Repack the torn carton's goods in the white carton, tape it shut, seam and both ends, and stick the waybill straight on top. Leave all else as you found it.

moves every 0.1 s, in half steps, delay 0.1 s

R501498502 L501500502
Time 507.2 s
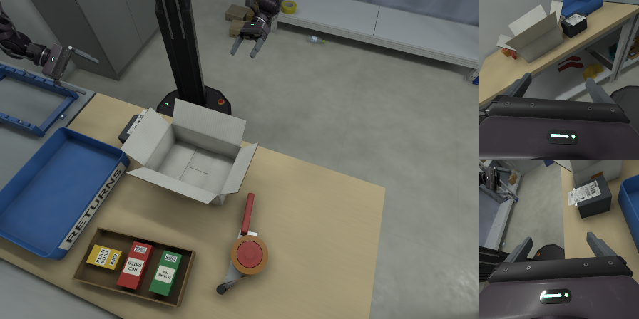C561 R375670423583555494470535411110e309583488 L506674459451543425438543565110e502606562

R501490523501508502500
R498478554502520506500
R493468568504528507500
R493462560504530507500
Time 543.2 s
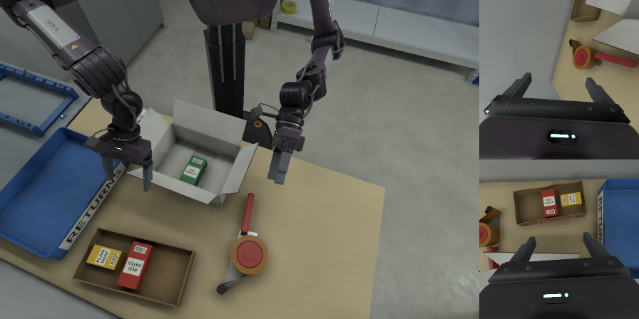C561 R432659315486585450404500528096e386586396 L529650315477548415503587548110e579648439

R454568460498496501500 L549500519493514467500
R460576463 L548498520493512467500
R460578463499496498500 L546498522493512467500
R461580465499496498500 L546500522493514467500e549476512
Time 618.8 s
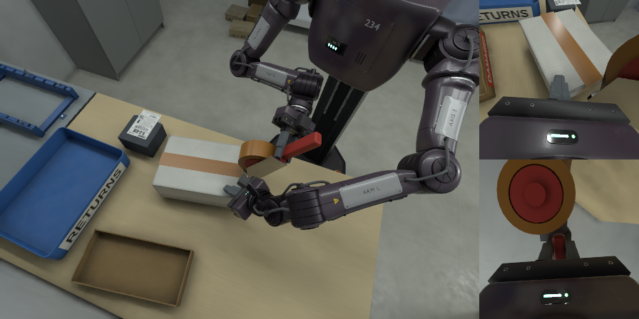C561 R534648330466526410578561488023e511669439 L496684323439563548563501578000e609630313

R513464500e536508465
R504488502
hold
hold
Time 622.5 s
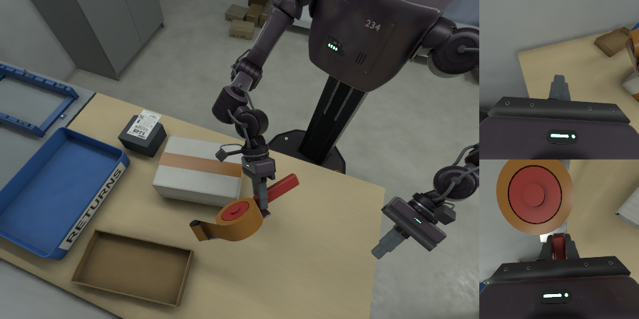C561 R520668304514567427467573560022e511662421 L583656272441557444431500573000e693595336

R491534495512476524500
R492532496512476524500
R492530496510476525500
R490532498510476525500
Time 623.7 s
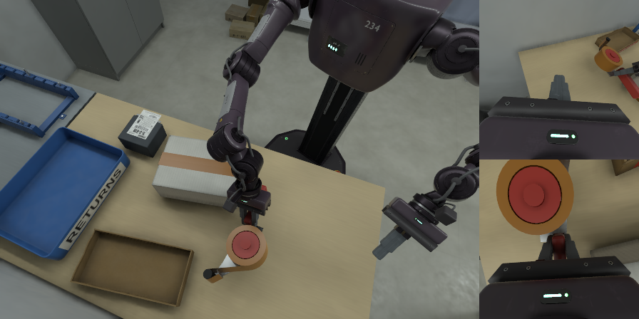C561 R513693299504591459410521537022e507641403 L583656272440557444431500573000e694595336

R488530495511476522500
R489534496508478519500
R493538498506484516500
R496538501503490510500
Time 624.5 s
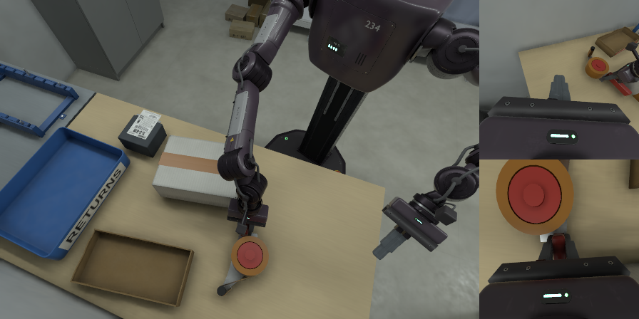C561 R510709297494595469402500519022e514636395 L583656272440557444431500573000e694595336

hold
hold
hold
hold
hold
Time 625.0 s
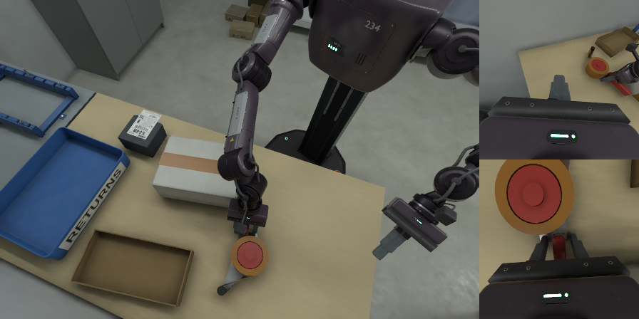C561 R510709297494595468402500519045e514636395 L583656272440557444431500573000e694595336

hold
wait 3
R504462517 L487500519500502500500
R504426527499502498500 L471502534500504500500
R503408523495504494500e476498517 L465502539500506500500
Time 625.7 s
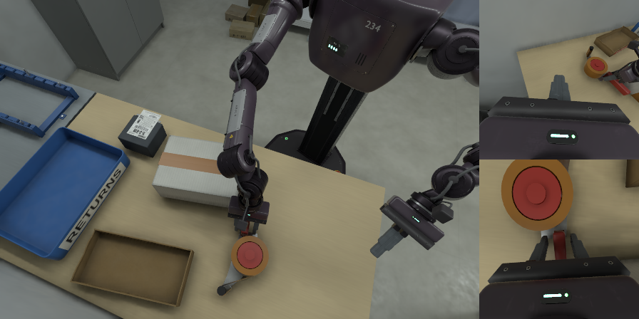C561 R510701299494594468402500520045e510636398 L580656275439558445433500574000e693597335

R504404515490506488485 L466500538500506500500
R500404510487510485500 L466502538500506500500
R495408512485514481500 L468504537500506500500
R483428527483514480500 L468502537500506500500
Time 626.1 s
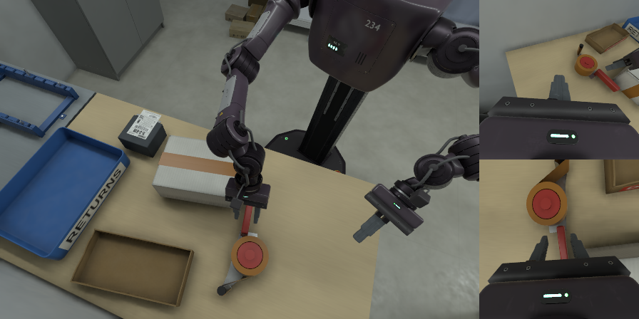C561 R510681302501591459404513526039e504636402 L572657282437558448436500577000e690601331

R466452546482512481500e450516559 L465502539500506500500
R452474565482512481500e433514586 L465502539500506500500
R444488577483514480500e431510606 L466502538500506500500
R442496584483514480500e437504619 L466502538498506501500
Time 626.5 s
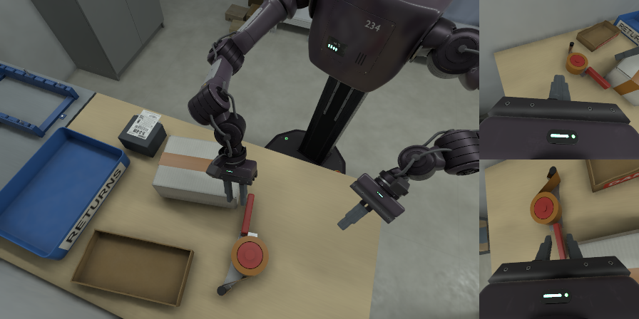C561 R500674314509584447411530533030e491640421 L565658290435558451440500580000e686607326

R442496584483512480500e447496624 L468502537498506501500
R442496584483512480500e465502622 L468502537500506500500
R441496582482512481500 L468502537500506500500
R440496581482512481500 L468504537500506500500
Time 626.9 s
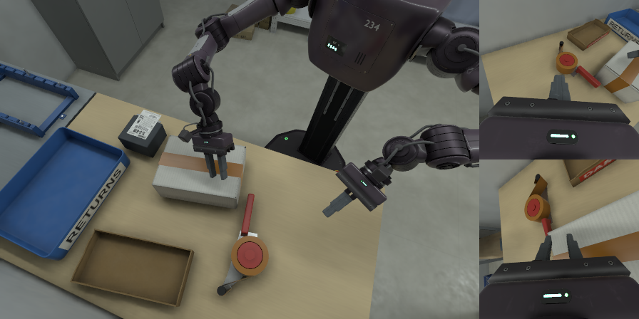C561 R489673330514576437419545536030e483640442 L558659297432557454443500582000e683612323

R440496581482512481500 L468504537499506498500
R440496581482512481500 L468502537500506500500
R441496582483512480500 L468502537500506500500
R441494582485514481500 L468504537500506500500
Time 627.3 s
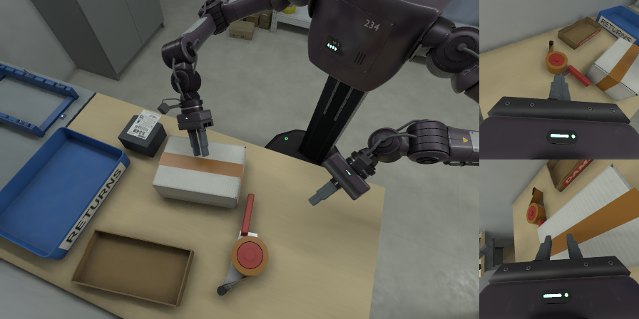C561 R475673348518564425430561536030e484641467 L551660305430557457447500585000e676619319

R440494581483514483500 L468504537500506500500
R440496581482512481500 L470504535500506500500
R438496582482512481500 L470502535500506500500
R440494581482514481500 L470504535500506500500e456522487
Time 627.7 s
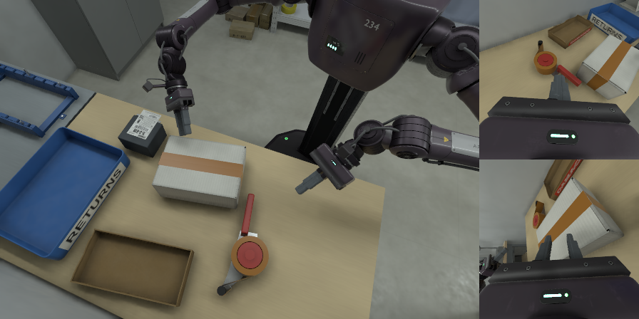C561 R459672368518550415445577533030e489633491 L542661314428557460452500588000e665628315

R441494582482514481500e524480548 L468504537500506500500
R441494582483514480500 L470502535500506500500
R441496582485514481500 L470502535500506500500
R441496582483512483500 L470504535500506500500
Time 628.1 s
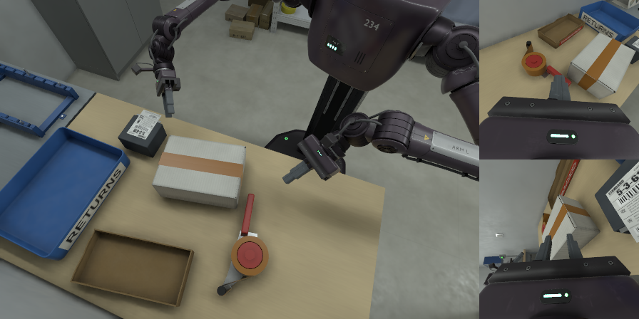C561 R447670384515537408459587529030e493629499 L535662321427558463455500589000e658631313

R441496582482512481500 L470504535500506500500
R442494581482514481500 L470502535500506500500
R444496577483514483500 L471502534501506502500
R451510569485512481500 L471504534501506502500
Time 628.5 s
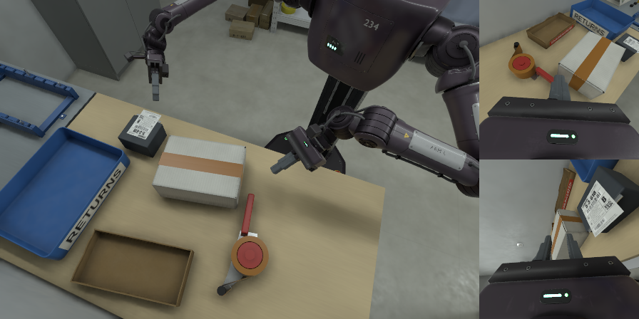C561 R433670403510523403474595520030e497630503 L528663329425558467460500592000e648636313

R460526556483512480500 L471504534500506500500
R472548536482514481500 L470502535500506500500
R484570521483514483500 L473502533500506500500
R492586509483514483500 L485500520
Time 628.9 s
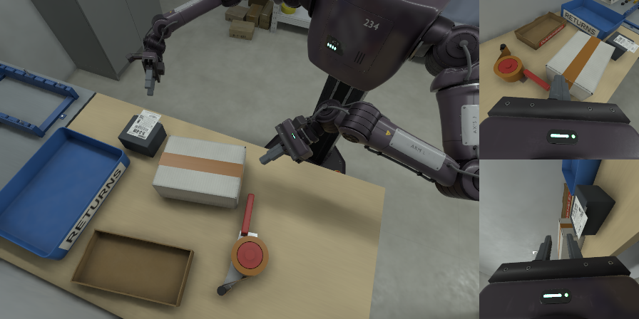C561 R424678414502509400490599509030e497635500 L520664336424558471464500593000e639640313

R498586501483512483500
R504552499491508489500
R504514499
hold
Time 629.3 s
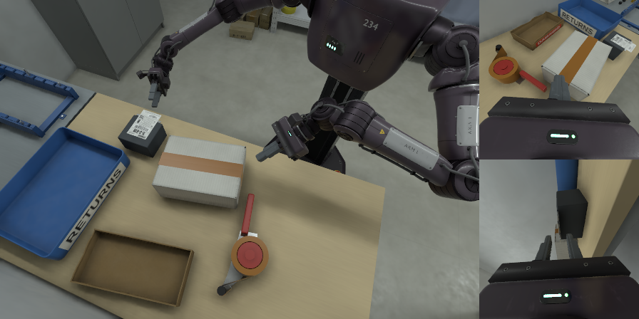C561 R423693414496500400501600500030e497646492 L519664338424558471465500594000e636641313

hold
R503498500
hold
R504496499 L502500499
R506496495 L503500495
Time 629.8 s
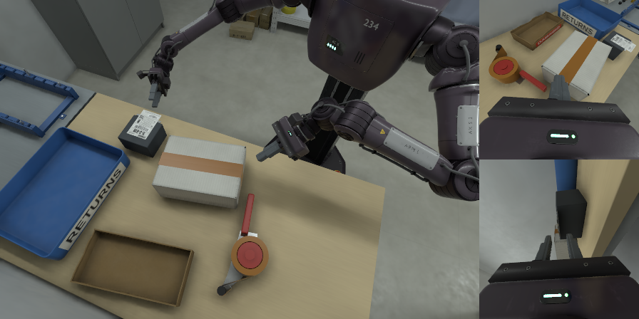C561 R423693414495500400501600500030e497646492 L519664338424558471465500594000e636641313

L505500496
hold
hold
R504496483
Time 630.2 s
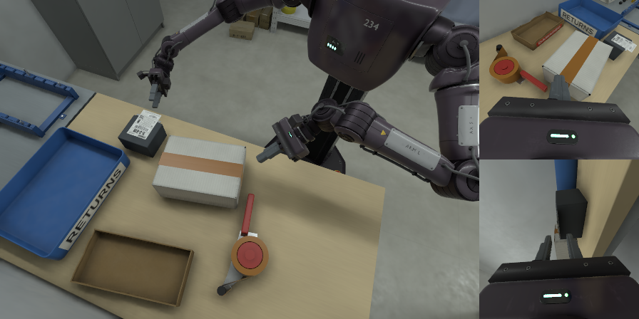C561 R423693413495500400501600500030e498646492 L519664337424558471465500594000e636641313

R503496466
R504494458
R504494458498500501500
R505496459
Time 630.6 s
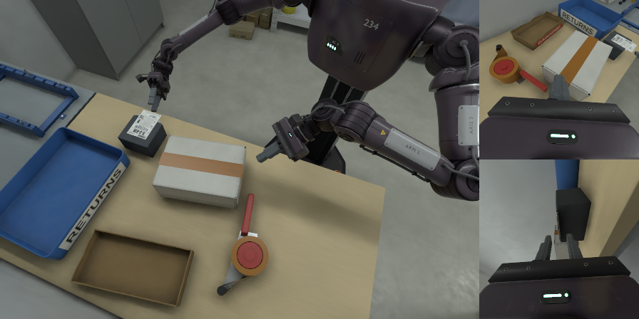C561 R423692406496500400500600500030e497648489 L519664337424558471465500594000e636641313

R504496463
R503496479
hold
hold
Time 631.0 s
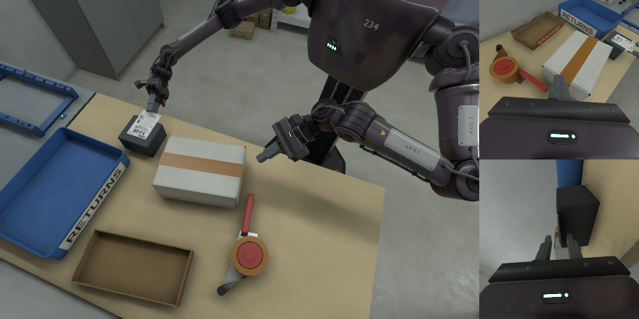C561 R423692400496499400500600499030e496649487 L519665337424558471465500594000e636641313

R504498502501500502470
hold
hold
hold
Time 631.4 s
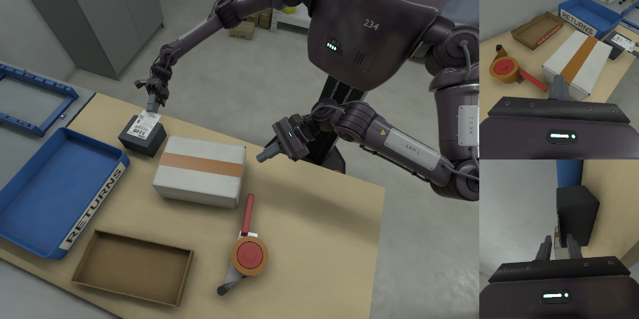C561 R423692400496500400500600500017e496649487 L519664337424558471465500594000e636641313

hold
hold
hold
hold
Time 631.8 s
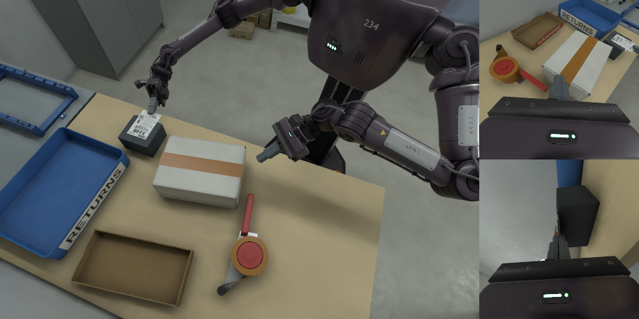C561 R423692400496500400500600500000e497649487 L519664337424558471465500594000e636641313

R504476499
R509454495500498500500
R527448483502496499500
R546452470503496500500
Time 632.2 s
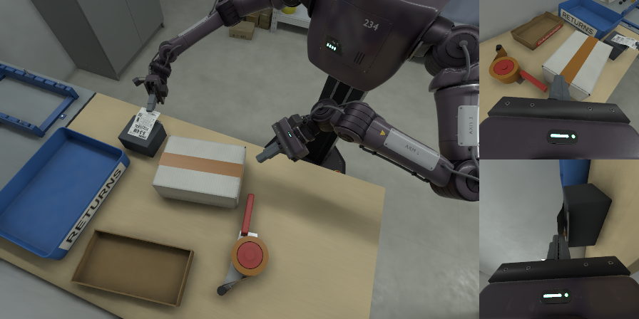C561 R424687399496500400500600500000e497648490 L519665337424558471465500594000e636641313

R563456454504494499500e525512518
R572460443504492499500
R579468438504492499500
R580474437504492499500
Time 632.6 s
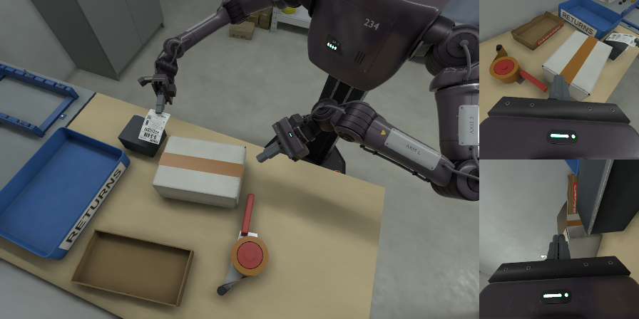C561 R441677386502504400501600504000e505650496 L519664337424558471465500594000e636641313

R581480438504492499500
R581486438506490498500 L496498501
R583490437507490499500 L457504499
R583492437506492501500 L418510495
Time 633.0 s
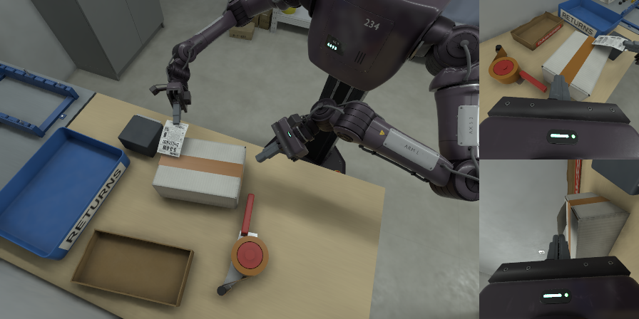C561 R458674372509509401502600509000e507653495 L515665337424558471465500594000e632642314

R580494437506492498500 L401512496
R577496439506492498500 L399512497
R563506454504494499500 L402510498
R547518469502496499500 L402508498500502503500
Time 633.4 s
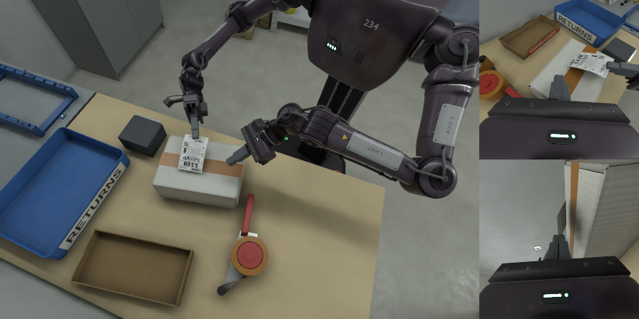C561 R473674360514512402502599513000e507656492 L495668336424558471465500594000e618642316

R527532486 L401510499
R510540497 L408510498
R503526500 L445504499
L484498500
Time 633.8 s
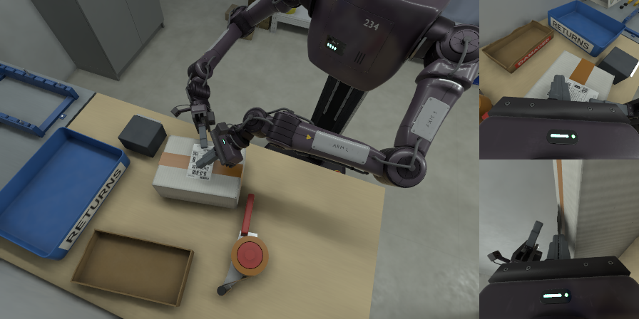C561 R477681357515513402503599513000e509659489 L474671335423558472465500594000e601640321

R506498501501500502500
hold
hold
hold
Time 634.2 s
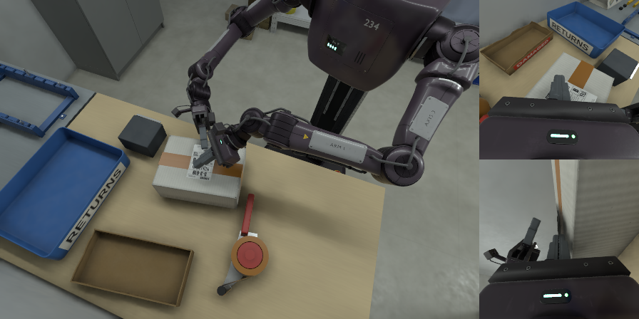C561 R478682357515513402502599514000e509659489 L474670335423557472465500594000e599639322

R498498501
R498498501
L504498499
hold
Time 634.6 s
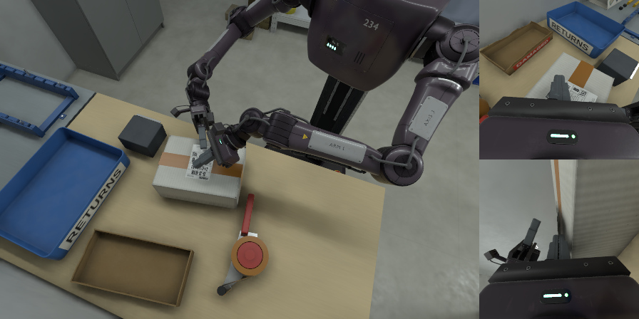C561 R477682357515513402502599514000e508659489 L473671335423557472465500594000e599639322

hold
hold
L503522500
L503544500
L502548499
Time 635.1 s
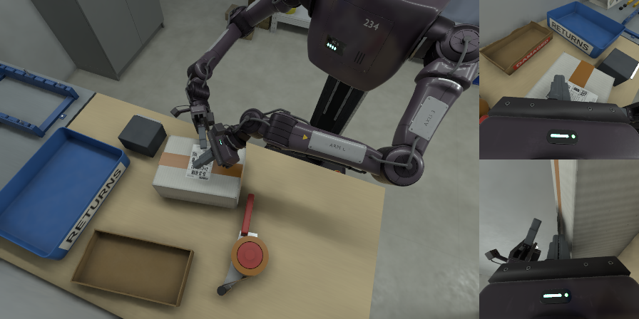C561 R477682357515513402502599514000e508659489 L473673335423557472465500594000e599639322

L503542500
L503534500
L503524500
hold
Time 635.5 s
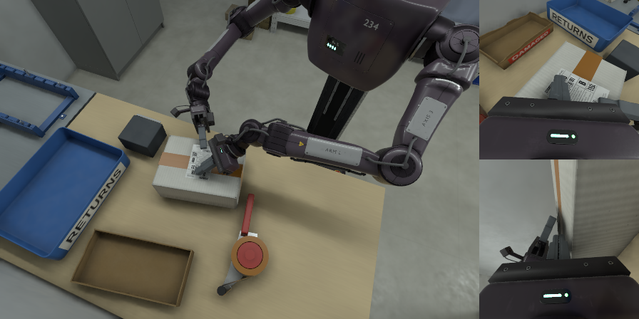C561 R477682357515513402502599514000e508659489 L473682335423557472465500594000e600641322

hold
L504504499
hold
R503498500500498500512
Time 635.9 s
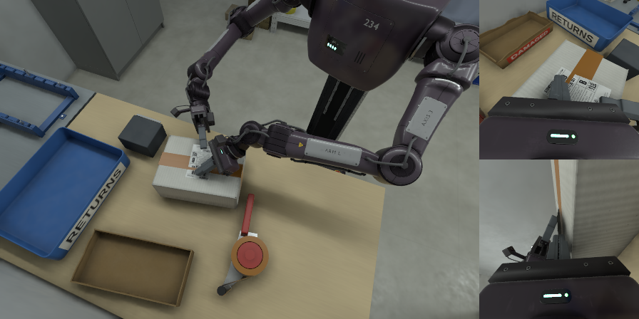C561 R477682357515513402502599514000e508659489 L473683335423557472465500594000e600641322

hold
R503498500500500500500
hold
hold
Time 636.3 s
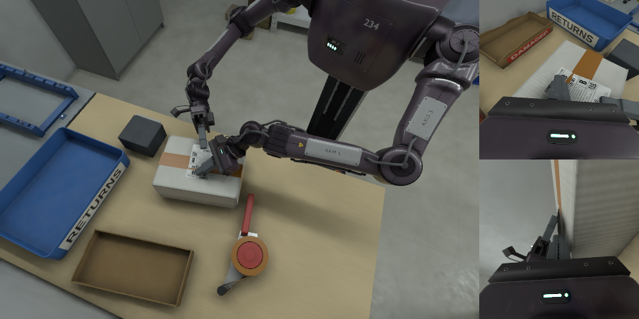C561 R477682357515513402502599514004e508659488 L473683335423557472466500594000e600641322

hold
R504504505
R501500517
R500498534
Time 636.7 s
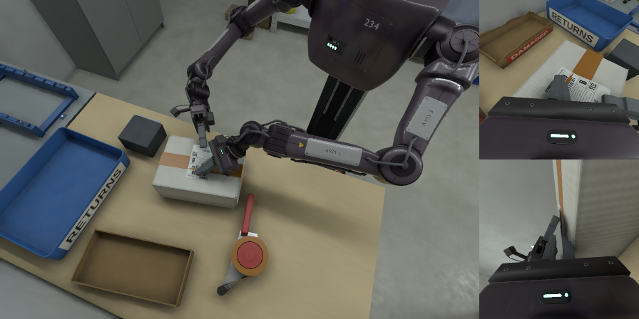C561 R477681357515513402502599513012e508659489 L473683335423557472465500594000e600641322

R496496545
R496492542
R498492525
hold
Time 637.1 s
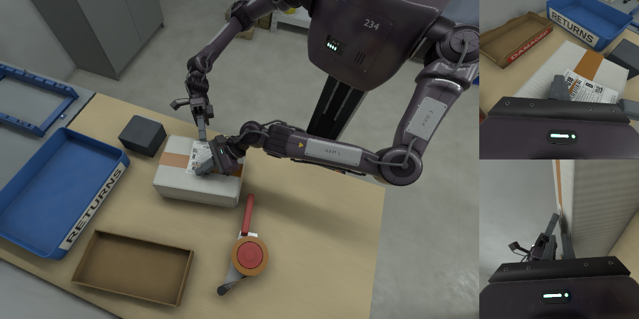C561 R476680365515513402502599513013e510656495 L473683335423557472466500594000e600641322

hold
hold
hold
hold
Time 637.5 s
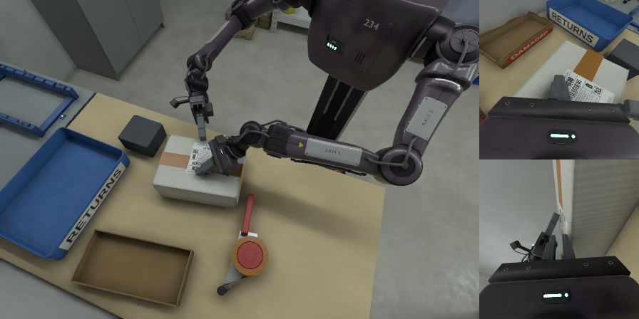C561 R476680365515513402502599514013e510655495 L473683335423557472465500594000e600641322

R504498502
R506498501
hold
hold
hold
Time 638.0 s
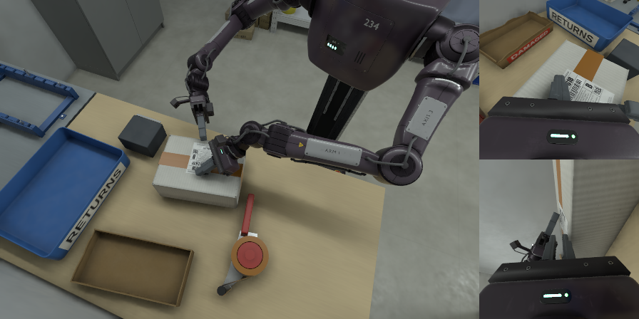C561 R476680366515513402502599514013e510655495 L473683335423557472465500594000e600641322

R478480523499498506540e491488505
R454464545499494508540 L503504503
R434464549499492511540 L505504519
R422470541500490516540 L509504536
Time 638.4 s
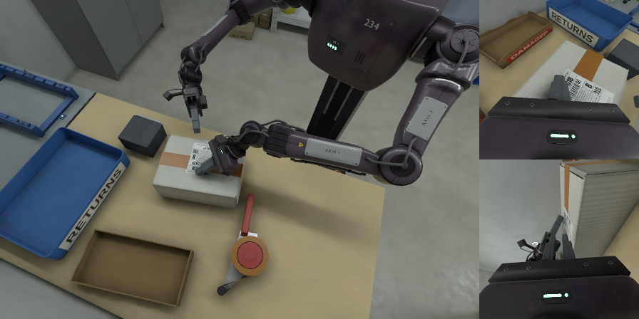C561 R469675372517513402498599513013e508652497 L473683336423557472465500594000e600641322

R417472535500488516540 L511504542
R417472535500488516540 L510504541
R418472536500490516540 L510504541
R424474534500490516540 L511504542
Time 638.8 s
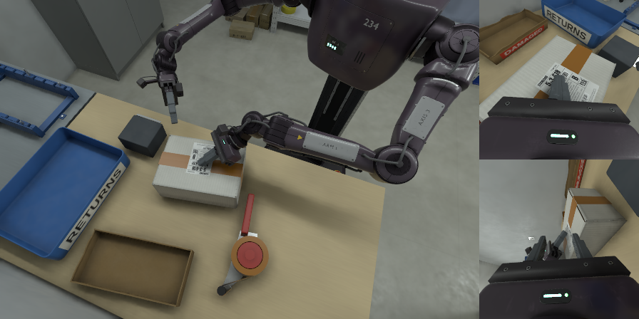C561 R450669380524515404485598512053e496641495 L475683345423557472465500594000e599642324

R454484522500494510540 L511504542
R485492510501498504538 L511504542
L513504544
L511502542
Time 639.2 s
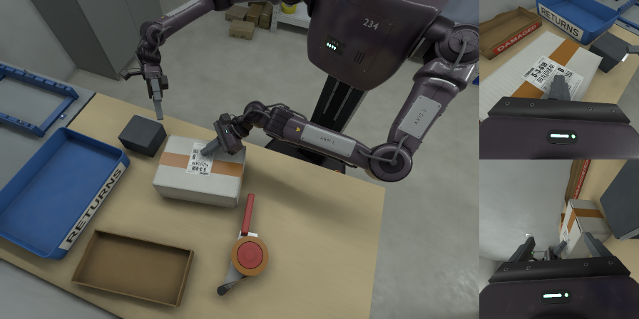C561 R441667384527517405478597511110e489634491 L477683355423557472465500594000e597644326

L517478530e499516511
L526450515500500500540
L541440505500500500540
L558446499500500500540
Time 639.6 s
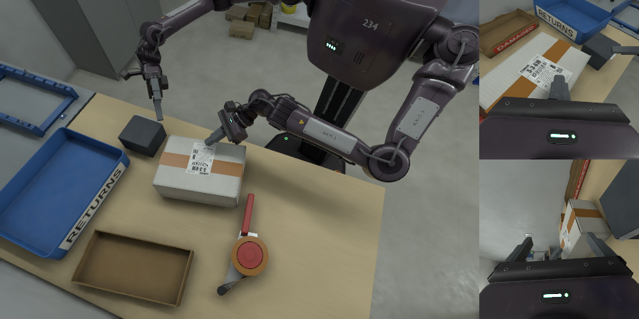C561 R441667384527517405479597511110e489634491 L481677359423557472466500594000e598646327

L575456493500500500540
L588466490500500500540
L592470489500500500540
L594470488500498500540
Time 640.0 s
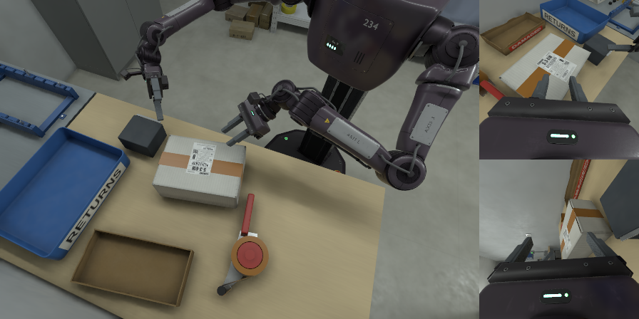C561 R441667384527517405478597512110e489634491 L498668358423557472466500594048e609651324

L594472488500498500540
L588472490500500500540e565570558
L559482493500500500527e543554555
Le512520524
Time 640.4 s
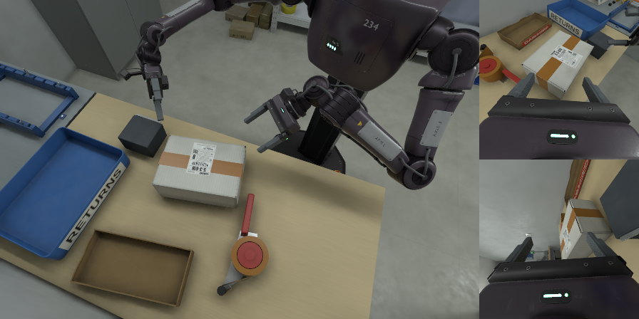C561 R441667384527517405478597511110e489634491 L517662356423557472466500594110e627665333

Le495500504
hold
hold
L506498501
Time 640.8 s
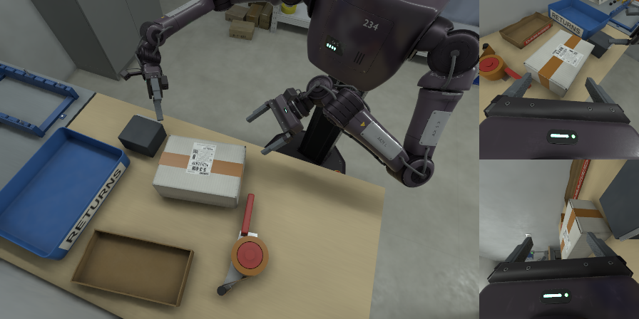C561 R441667384527517405479597512110e489634491 L517662355423557472466500594110e627665333

R507496499
R507494499
hold
R506498501
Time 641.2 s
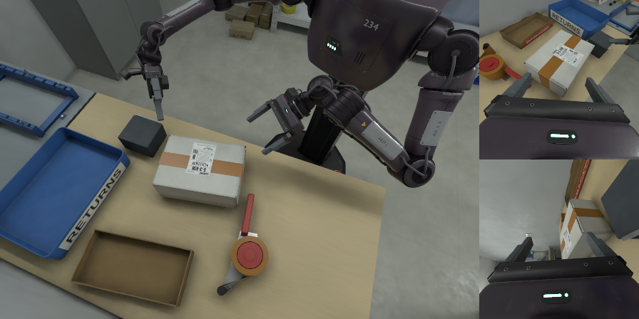C561 R441666384527517405478597512110e489634491 L517662355423557472466500594110e627665333

hold
hold
L473506496500500500460
L442516493500500500460
L431518489500500500460
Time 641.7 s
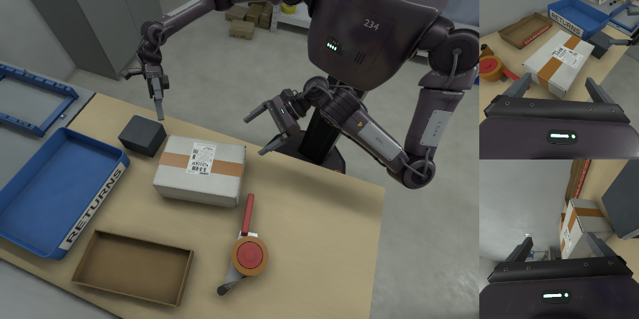C561 R442666384527517405478597511110e490634491 L513663355423557472466500594110e625663331

L431518489
L434516492500500500460
L437514492500500500460
L436516491500500500460
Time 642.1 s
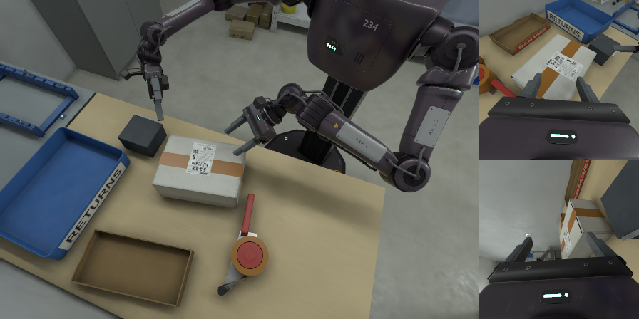C561 R441667384527517405479597512110e490634491 L497667353424558471465500594064e614654325

L433516491500500500460
L433516491501500502460
L434518492501500502472
L445524493
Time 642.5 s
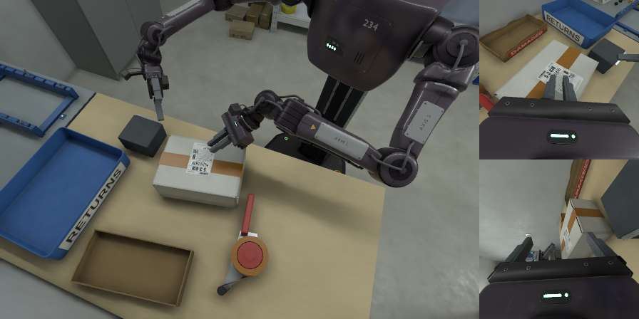C561 R441667384527517405479597512110e490634491 L482672350424558471465500593006e603649326

L461530496
L480538498
L496544498
L503538500
